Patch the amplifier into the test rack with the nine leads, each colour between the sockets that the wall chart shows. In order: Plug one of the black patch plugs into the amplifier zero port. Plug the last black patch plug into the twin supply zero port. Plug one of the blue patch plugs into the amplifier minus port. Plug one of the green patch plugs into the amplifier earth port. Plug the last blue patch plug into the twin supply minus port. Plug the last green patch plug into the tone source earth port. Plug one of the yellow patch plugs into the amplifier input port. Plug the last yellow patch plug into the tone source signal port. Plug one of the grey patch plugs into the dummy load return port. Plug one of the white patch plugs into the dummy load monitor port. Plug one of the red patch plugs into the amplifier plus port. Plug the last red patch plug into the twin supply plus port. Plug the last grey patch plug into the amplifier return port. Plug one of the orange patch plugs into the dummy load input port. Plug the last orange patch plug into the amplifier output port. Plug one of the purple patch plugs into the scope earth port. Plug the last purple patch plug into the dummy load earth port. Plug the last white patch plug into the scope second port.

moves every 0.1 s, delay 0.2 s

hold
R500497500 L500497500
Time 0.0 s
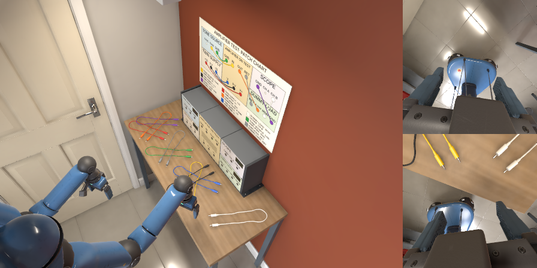C548 R481795396500600500590500457094e432753335 L378795420500600500590500457094e325760366

R500490500e500491500 L500491500e500491500
R500484500e500483500 L500484500e500483500
R500483500e500482500 L500483500e499482499
R499489499e500488500 L499489499e499488499
hold
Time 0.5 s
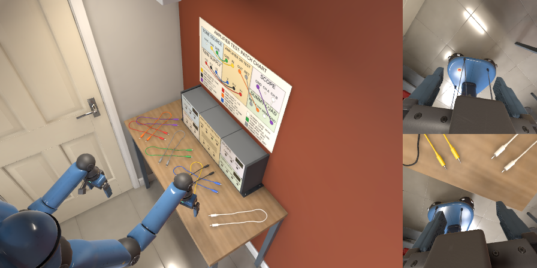C548 R481791396500600500590500457094e432749335 L378791421500600500590500457094e325756366

hold
hold
hold
hold
R492500491501500500460 L490500497501500500460
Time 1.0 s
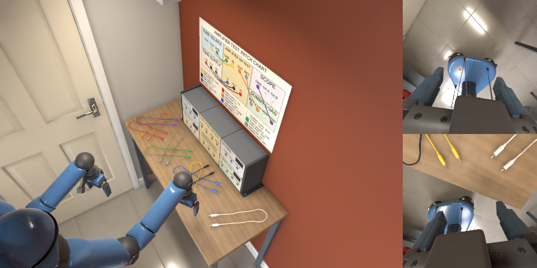C548 R481789396500600500590500457094e432746335 L378788420500600500590500457094e325753366

R484501480502500499460 L478501494502500499460
R475502469502500499460 L466502491502500499460
R468502462503500498460 L457503489503500499500
R464503457503500498460 L450504487504500498460
R463504456503500499468 L448504486504500498466
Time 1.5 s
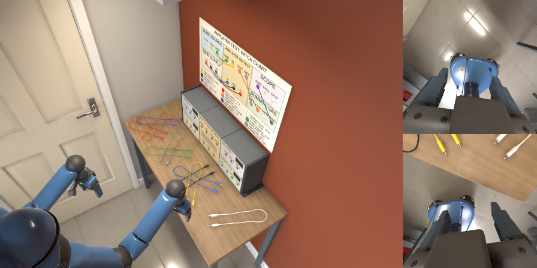C548 R473789387501600503590500457069e426751327 L367789418501600503590500457071e319755360

R463505456503500499500 L448504487503500499500
R465505456503500498500 L449504488503500499500
R466504458503500499500 L453504488504500499500
R469504462503500499500 L457503489
R476503471502501499500 L466503492502501500500
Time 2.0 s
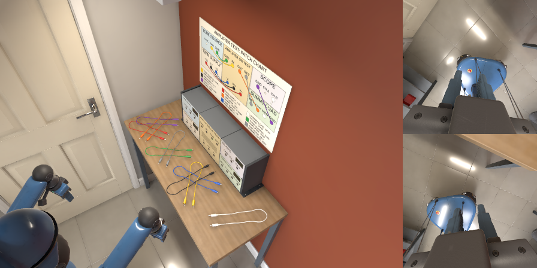C548 R453791363505599510590500457030e404756300 L339791411505599509590499457030e304755339

R483502481 L478502495502501500500
R492501491501500500500 L489501498
L497501501
hold
hold
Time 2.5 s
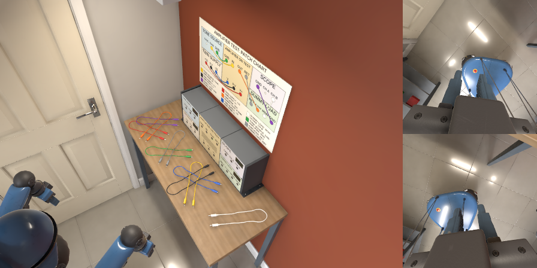C548 R443792351506599513590500456030e391752283 L326792408506599512590500456030e304752325

hold
B502501499
B505503496
R500500500 B509505493
B514507491
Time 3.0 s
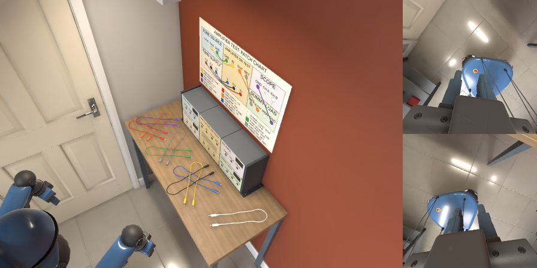C548 R443792351506599513590500456030e390752283 L326793408506599512590500456030e304752326

B518509488
B521510485
B524512483
B527513481
B530515479
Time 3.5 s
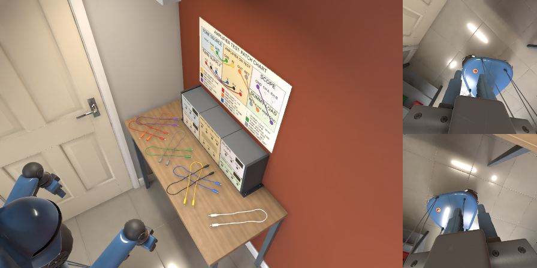C548 R445792357507599513588500452030e389752290 L331793420507599512587500452030e304752336

B533516477
B536517475
B538518473
B540520472
B542520471
